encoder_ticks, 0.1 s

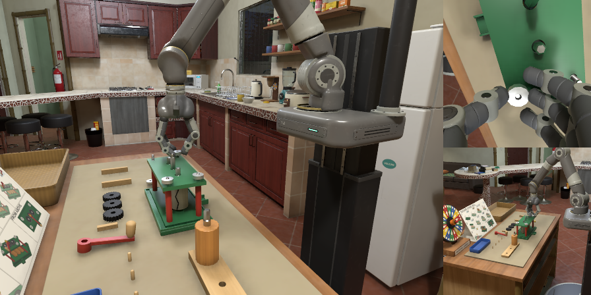R joints 29 23 3 121 -13 41 -12, 464 -194 168, 0 0 -100, 93 -37 0, 23, tips 0 -23 175, 30 16 177, 0 24 179, -30 16 177. Torso joints 853. Base. Camera 754 646 412, -46 -85 -26, -88 47 0
2373,2308,2086,3430,1899,2519,1907,23,0,-23,175,30,16,177,0,24,179,-30,16,177,853,0,0,2048

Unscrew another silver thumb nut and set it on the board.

2375,2291,2087,3425,1894,2545,1892,8,0,-16,173,30,15,177,0,14,176,-30,15,176,854,0,0,2048
